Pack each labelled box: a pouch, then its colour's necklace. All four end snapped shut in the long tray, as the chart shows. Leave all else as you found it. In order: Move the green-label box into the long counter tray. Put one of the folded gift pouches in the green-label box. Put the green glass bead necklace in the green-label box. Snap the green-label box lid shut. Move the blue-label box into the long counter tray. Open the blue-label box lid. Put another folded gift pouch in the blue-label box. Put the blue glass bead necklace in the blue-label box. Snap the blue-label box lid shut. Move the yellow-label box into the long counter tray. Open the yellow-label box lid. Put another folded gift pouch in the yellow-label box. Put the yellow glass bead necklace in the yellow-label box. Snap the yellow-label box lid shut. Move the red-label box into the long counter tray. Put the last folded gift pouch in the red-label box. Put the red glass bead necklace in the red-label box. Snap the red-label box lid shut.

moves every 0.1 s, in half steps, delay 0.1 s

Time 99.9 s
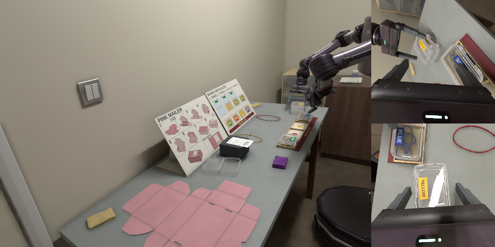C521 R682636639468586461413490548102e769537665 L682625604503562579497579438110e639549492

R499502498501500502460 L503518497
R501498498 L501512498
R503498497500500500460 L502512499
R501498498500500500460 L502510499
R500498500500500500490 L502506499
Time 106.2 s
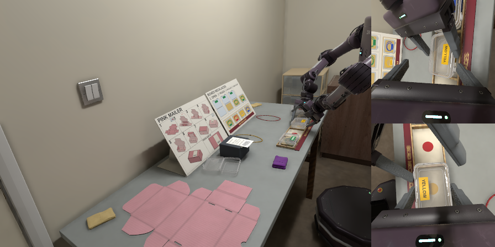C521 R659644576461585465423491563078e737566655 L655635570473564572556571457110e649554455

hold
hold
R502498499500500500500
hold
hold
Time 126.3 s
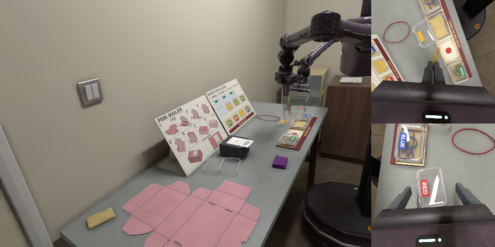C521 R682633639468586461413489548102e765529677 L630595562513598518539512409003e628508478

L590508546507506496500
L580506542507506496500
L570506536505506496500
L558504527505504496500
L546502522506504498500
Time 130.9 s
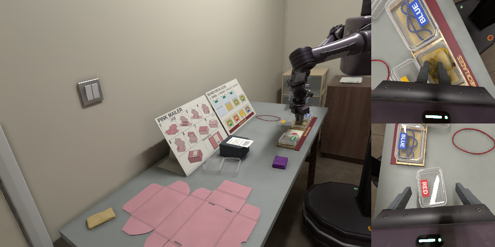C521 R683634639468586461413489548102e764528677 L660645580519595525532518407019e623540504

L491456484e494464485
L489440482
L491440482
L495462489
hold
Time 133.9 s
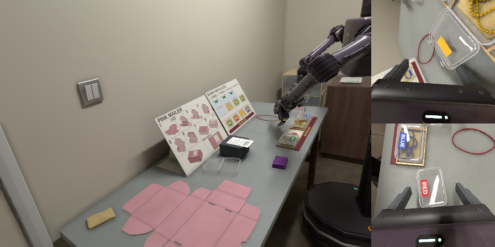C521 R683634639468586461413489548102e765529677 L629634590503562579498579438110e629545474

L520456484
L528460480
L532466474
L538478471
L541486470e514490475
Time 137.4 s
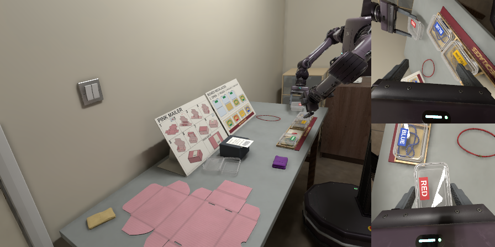C521 R681637637471586459410489542077e760532678 L662621576503562579498579438110e639544456

L500500500
hold
hold
hold
hold
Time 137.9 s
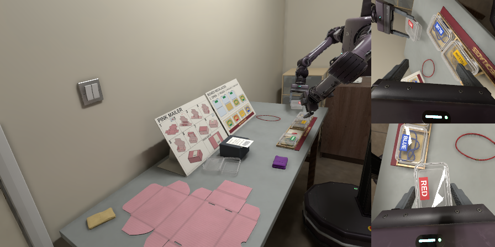C521 R680635636471586459410489542077e761531678 L661621576503562579498579438110e639544456

hold
L501500498
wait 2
R490482472500502500500 L484500471501488496500
R476468444500504500500 L465502443501478489500
R465474420500506500500 L459504426503472487500
R459486406500506500500e439534511 L454504424503468487500
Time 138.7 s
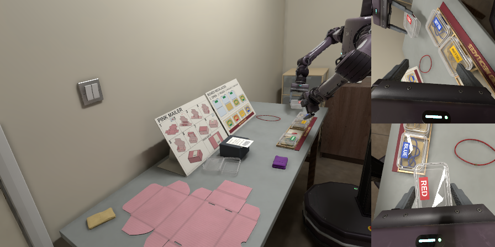C521 R678632631470586459410490543077e760532678 L658622570499562579506579439110e644542450

R455494400500508500500e422540509 L452506424502468485500
R454498401501508502500 L452506424502468485500
R456500402501508502500 L454508424500468485500
R456500402498508501500 L454508424500468485500
R457500400498506501500 L455516428502468485500
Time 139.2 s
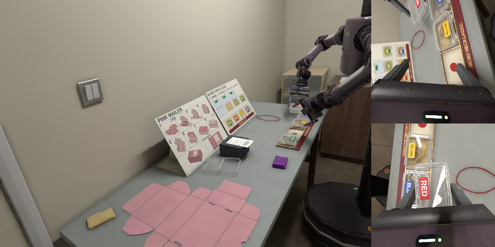C521 R665630604467586462414489550077e739544680 L644624549483562577535577446110e661534436

R455500400500506500500 L458526433503470487500
R456498402500508500500e392546455 L471536450501478489500
R456498402500508500500e393540445 L483538469500486494500
R456500402501508502500e399538435 L492524488499492498500
R457500404501508502500
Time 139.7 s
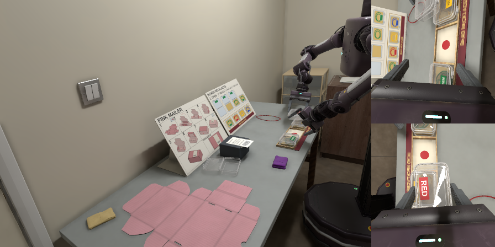C521 R652630577465586464417490556077e711558669 L634631534473563573555572458110e666532433

R462504409500506500500
R467510420500506500500
R476520442
R486526466
R496516487
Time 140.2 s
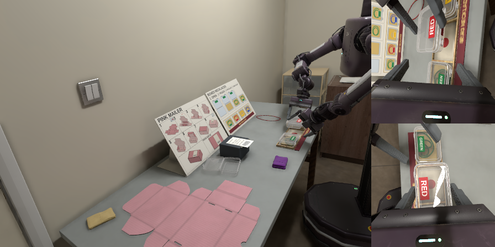C521 R642633555463586466421489560077e691567650 L634632533472563572555572458110e666532434

R501504498
hold
hold
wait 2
R503498503 L503498503
R504498505
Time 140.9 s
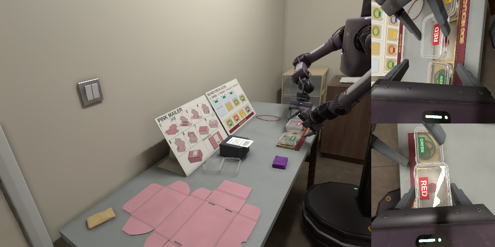C521 R641636552463586466421489560077e691568648 L634632534472563572555572458110e665532434

L503498503
hold
hold
R501512496491502496504 L510502520
R499524490482502495500 L519504538
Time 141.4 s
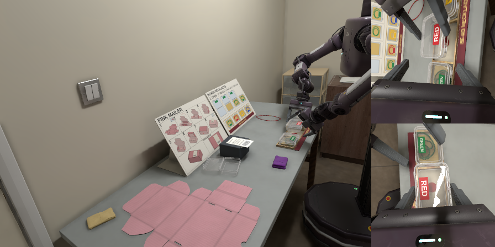C521 R641636552462586466421489560077e691568649 L634632534472563572555572458110e665533434

R500526494480500495500 L523504545
R502518499482500497500e516502512 L520502542
R503512503 L508502529
R503508503 L496502516
R503504510 L492502515
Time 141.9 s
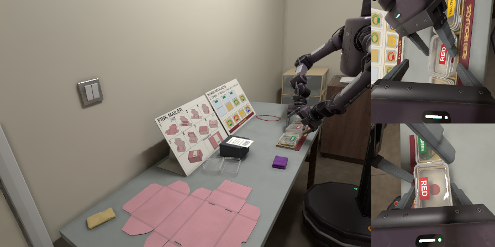C521 R640642551466582454421501562078e696570651 L638634544472563572555572458110e658538438

R502502514 L493500519
R505502509502498501500 L496498516
R507504502507498502500
R509508495513500503500
R510510493515500502500 L500498500
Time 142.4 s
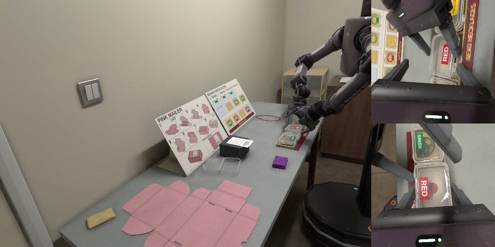C521 R640643553464583458422497562078e696570652 L636634547473564572556571458110e655539440

R509514495515498502500 L502494499
R509514495513498503500 L502492499
hold
R508504498502498499490
hold
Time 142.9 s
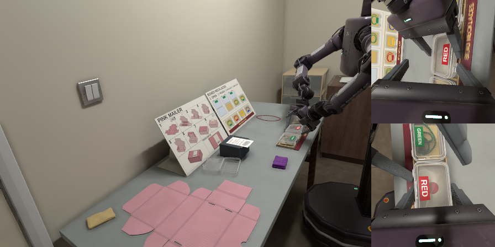C521 R640645552462586466422489562079e693571648 L637634546472564572556571458110e656539440

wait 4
R502498501500500500500
hold
hold
hold
R502498501500500500500
hold
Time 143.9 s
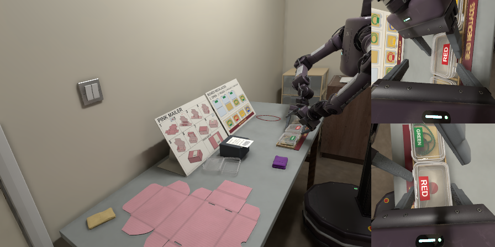C521 R640644552461586466422490562078e693571648 L637634546472564572555572458110e656539440

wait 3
R504502499500500500524
hold
hold
R502500501
hold
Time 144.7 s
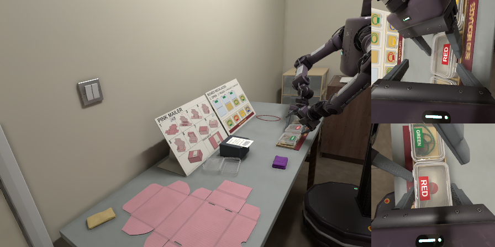C521 R640644552461585465423490562078e693571648 L637634546472563572555572458110e656539440

hold
hold
hold
R512482507502498499500 L502496499
R533450520 L501488502
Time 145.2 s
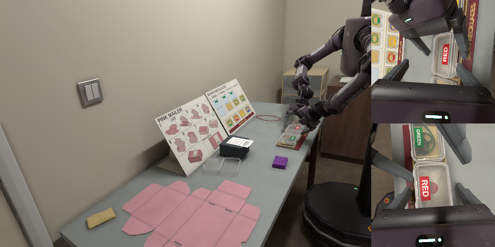C521 R640644553461586466422490562102e693571648 L637634546472563572555572458110e656539440

R542440532 L497476505
R538456539 L494464508
R534472540 L487456512
R532476539e525478537 L480454518
R531480550501498498500e530472541 L469454523
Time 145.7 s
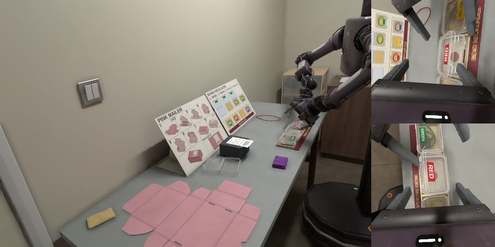C521 R649633561462586466422490562102e699566658 L635627548472563572555572458110e658536438

R528480571502498493500e543464550 L464460529
R528480586501500489500e552458554 L460466534
R528482592499500488500e560454552 L453474540
R529484589499500490500e564456542 L449486541
R528486584501498489500e560460535 L451500539
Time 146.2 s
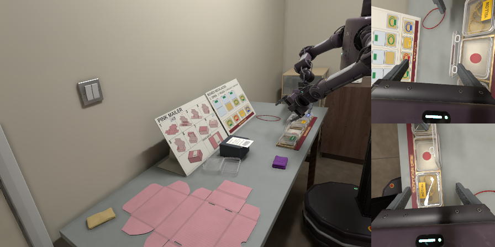C521 R657628580468589466421495561102e712556671 L624617556472563572555572458110e654535440

R524490570502498491500e551466527 L456508512498498499468
R518494555500500494500e543472519 L466510468490496494500
R512498534 L470512431485494492500
R506500513 L466516410483492490500
R503500503 L464518400480492489500
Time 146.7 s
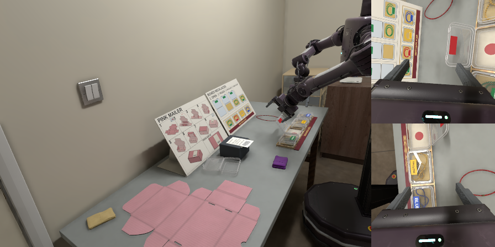C521 R662625598474591466420500561102e726547678 L612619554473569567559567455100e651534443

L459516399480492487500
L460518401480492487500
R502500499 L460516403480492489500
L464516402480492487500
L464516400478492488500
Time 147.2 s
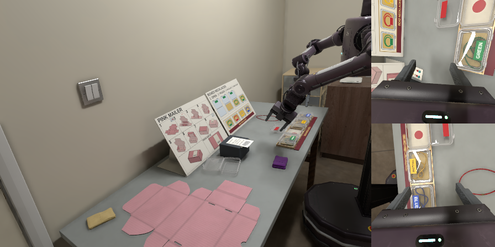C521 R662625598474591466420500561102e726547678 L601624526477583551569551449078e658531438

L464516400478492489500
L462514403480492489500
L462516401480490487500
L462514403478492488500
Re496500499 L464514402478492489500e470496519
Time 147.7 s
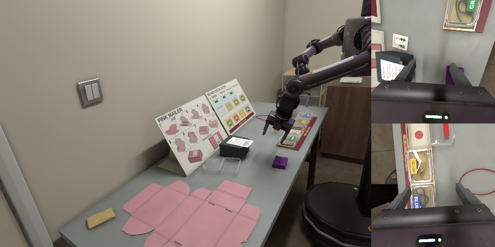C521 R662625598474591466420500561102e726547678 L590629499484593533579532447078e657531438

L464514402480492489500
L462512401478492489500
L466514401478492488500
L465514404480490489500
L466512408480492489500
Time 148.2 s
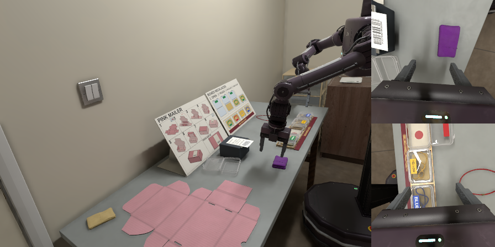C521 R662625598474591466420500561102e726547678 L579633471493599513585513449078e648531444

L472510421483494490500
L478508438488496495500
L487506460493498498500
hold
L502498499
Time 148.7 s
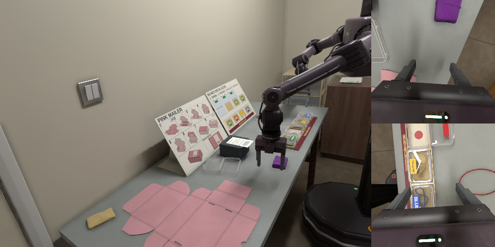C521 R662625598474591466420500561102e726547678 L571636452500600501588501453078e639534454

hold
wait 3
L504496501
hold
hold
hold
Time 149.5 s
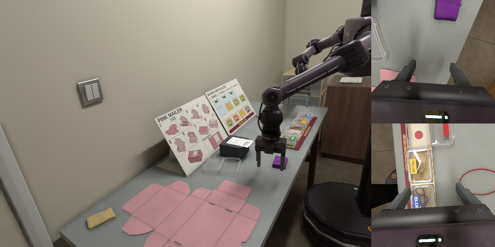C521 R662625598474591466420500561102e726547678 L571636451500600500588500453078e638534455

B500501500
B501504498
B502510496
B503515494
B503520492
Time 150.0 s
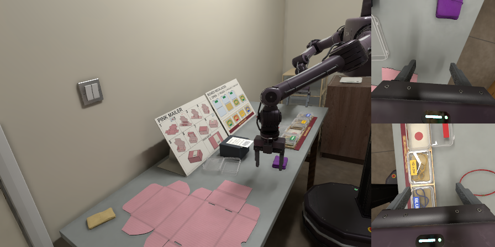C521 R661625596474591466421500561102e726547676 L569636451500600500588500452078e637534453

B504524489
B506529487
B507533486
B507538484
B508541482
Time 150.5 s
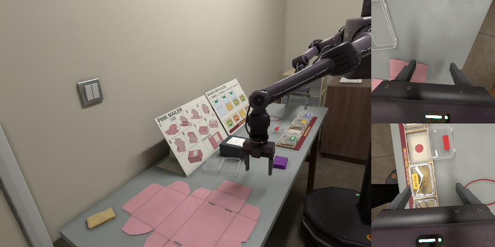C521 R655625586473591468424500565102e724547664 L556636445500600500586500448078e625534446

B509545481
B510548480
B510552478
B511554476
B511557476
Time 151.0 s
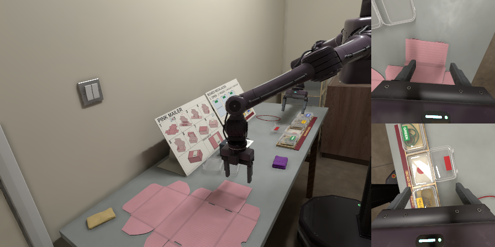C521 R643625570470591470429500571102e718547643 L533636437500600500581500442078e603534433

B512558475
B512560474
B513562474
B513563474
B513562473
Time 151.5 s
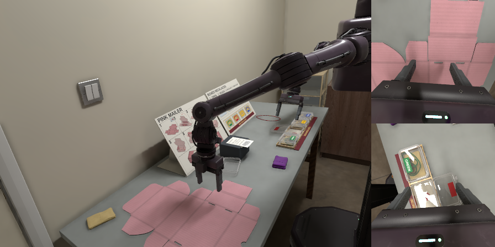C521 R626625551467591473436500577102e708547617 L504636429500600500575500434078e573534419

L504498501 B513563472
B513562473
B512562474
B512560474
B512559474
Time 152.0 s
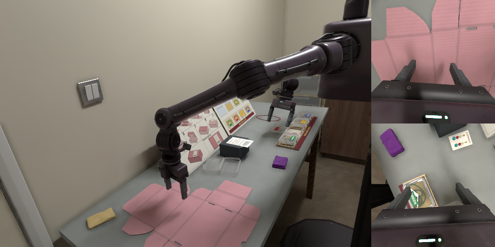C521 R607625533465591477445500583102e696547590 L473636425500600500568500427078e541534407

B512557475
B511555477
B510553478
B510550479
B509546480
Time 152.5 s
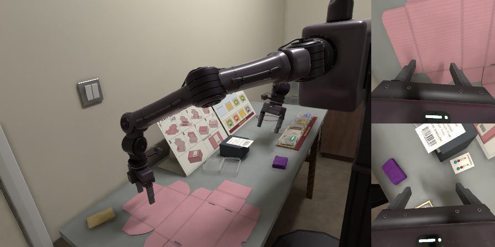C521 R588625519463591480453500588102e682547567 L445636424500600500561500421078e511534399

B508542482
B508539483
B507535485
B506530487
B505526489
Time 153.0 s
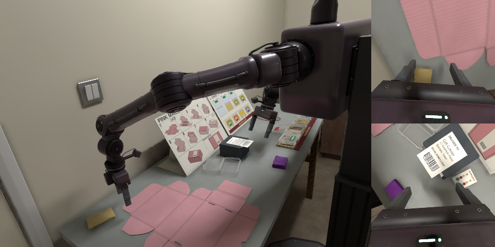C521 R576625511462591482458500591102e671547551 L427636424500600500556500417078e488534395

B504521491
B503516493
B502511495
B501507497
hold
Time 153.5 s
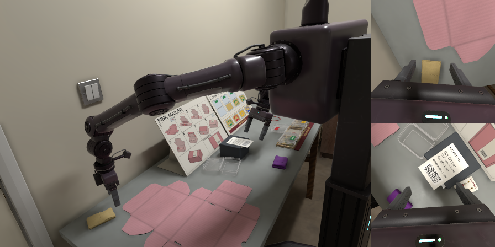C521 R568625507461591484461500592102e665547544 L417636425500600500553500415078e477534394

hold
hold
hold
hold
R511498532503498495460 L482512488
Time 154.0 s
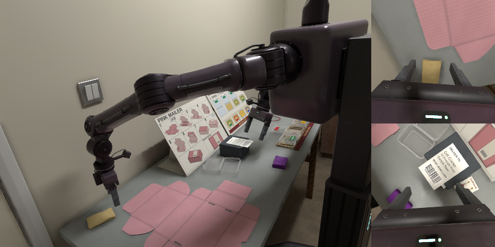C521 R568625507461591484461500592102e664547544 L417636425500600500553500415078e477534394

R521498567506494490460 L465526479
R526500592508492485460 L470544483
R529500604508492483500 L486554494
R532498607510492483500 L495552497
R534498607510492483460 L501538498501500502465
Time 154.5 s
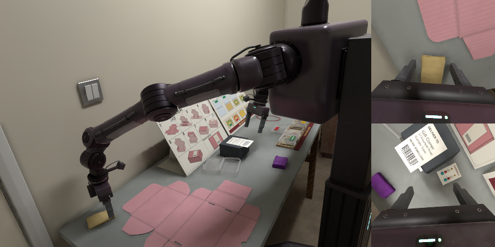C521 R573625525471595486456500590091e665543545 L410646422501600500553500415078e477543406

R532498605510492483460 L503518497
R532496605510492485461e474484511
R532498607510492485500e470482512
R532502607510492483500 L506496500
R528512600510492483500
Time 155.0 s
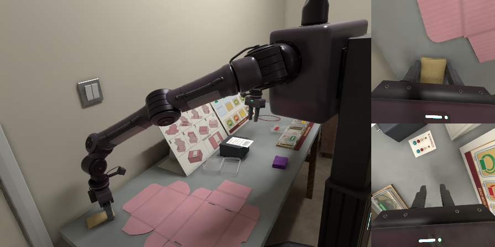C521 R582625558489599494448499586024e661539547 L409651422500600500553500415052e478548411

R525526591510494485500
R519540561509496489500
R513544532506496492500
R508528512
hold
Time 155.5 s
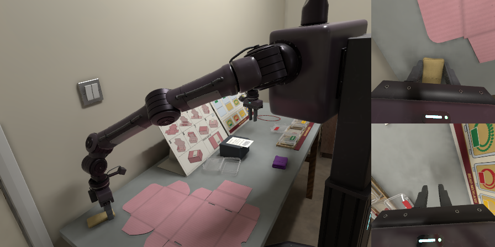C521 R587634575500600500444500583024e652540549 L410651422500600500553500415046e478548411

hold
hold
hold
hold
L508498498
hold
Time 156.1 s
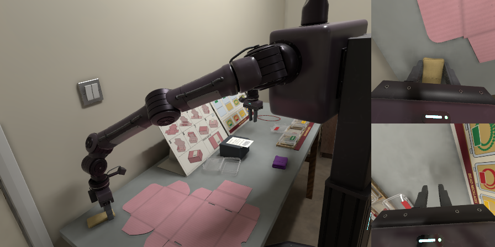C521 R587634575500600500444500583024e652540549 L410651422500600500553500415046e478548411

hold
hold
L506468498
L508436498
L516412500501498498500
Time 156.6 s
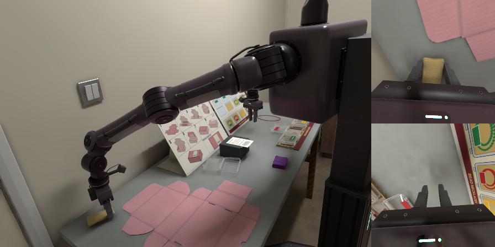C521 R587634576500600500444500583024e652540549 L410647422500600500553500415046e478545408

L532404502503496497500
L547402505503496497500
L560410508503496495500
R502500499 L580438513503494495500
L600466516503494495500
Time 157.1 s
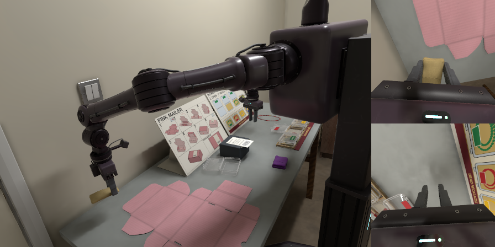C521 R587634575500600500444500583024e652540549 L421623423502600503556501417046e478530386

L610486515505496495500
L613494516505496495500
L612500514505494495500
L613500516505494495500
L613502516502494493500
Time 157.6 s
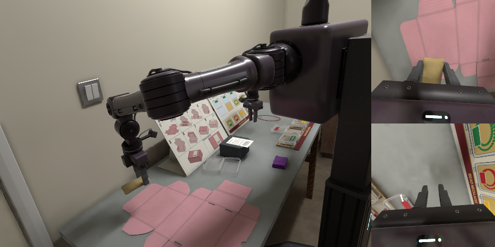C521 R587634575500600500444500583024e652541549 L450620427505600507560502420046e487528366

L611500519502496493500
L612500521505496495500
L609500526505494495500
L605500535505494495500
L603500542503496495500
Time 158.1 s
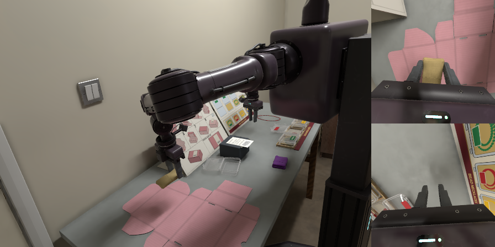C521 R587634575500600500444500583024e652541549 L480620433509599510564502423046e492528359

L599500551503496495500
L593500559505496495500
Re496502501 L587498567505496496500e459504561
L585498572503496497500e452504580
L576498578503494497500e450502597
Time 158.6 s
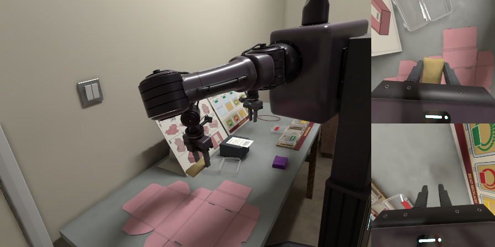C521 R587634575500600500444500583024e652541549 L505620449512598514567502426046e486529368

L574500579505494495500e459500605
L571498584505496495500e467506613
L571498582503496495500e475508619
L571498584505494495500e487510618
L569498584505494496500e497510617
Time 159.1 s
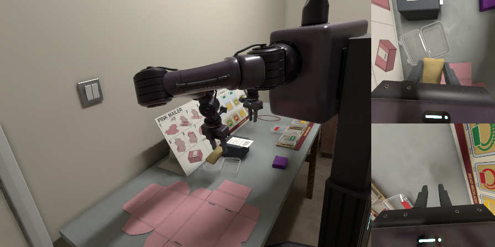C521 R587634575500600500444500583024e652541549 L525621472516597517571501430046e476530398

L569498582505496496500
L569498584505496496500
L571498582505496496500
L569498582505496496500e532512599
L569498582503494495500e542510598
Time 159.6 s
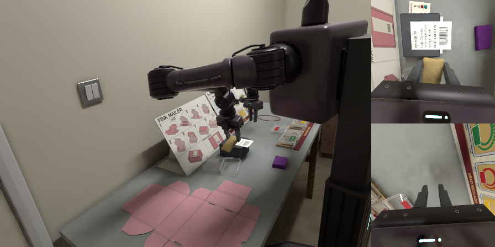C521 R588634576500600500444500583024e652541549 L545621495518596522574502433046e479534429

L569498582503494495500e546510591
L569498582505496496500
L567498583505496496500
L568498581505494496500
L568498581505494496500
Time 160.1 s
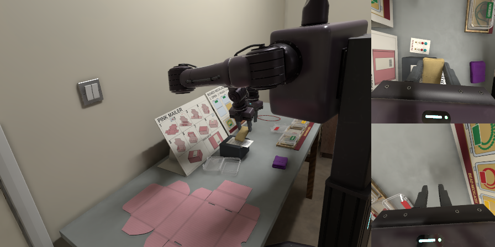C521 R588634576500600500444500583024e652541549 L564621519520595525577500437046e492537453

L566498579505496496500e567508560
L560502573505496496500e567504554
L548506559e557506540
L535506542503498497500e545508529
L518502520
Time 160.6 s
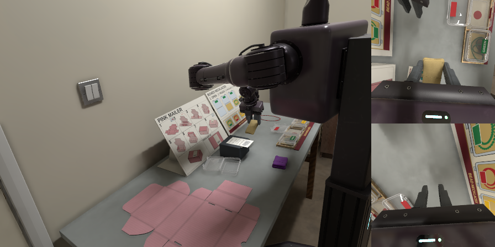C521 R588634576500600500444500583024e652541549 L580622539522593529580500439046e510540469

hold
hold
hold
hold
hold
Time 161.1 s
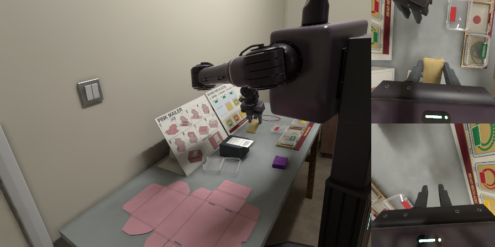C521 R587634576500600500444500583024e652541549 L581622541523593530580500440046e513540470

L498500499
R498498494 L495500497
hold
hold
L499498496
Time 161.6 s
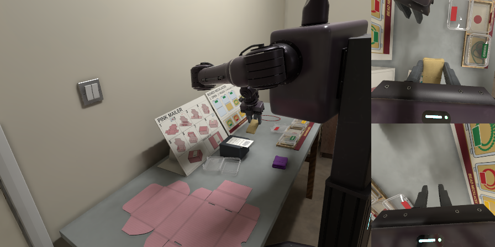C521 R587634575500600500444500583024e652541549 L581622541523593530580500440046e512540470

hold
hold
B498494500
B494485500
B489475500
B485467499
